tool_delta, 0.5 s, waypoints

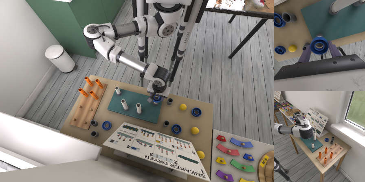R 79 689 287, 0 100 -1, -93 0 36, 56. Base. Camera 815, -5 90 43, 100 6 0

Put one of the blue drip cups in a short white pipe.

R499500543500500500487 B500500500
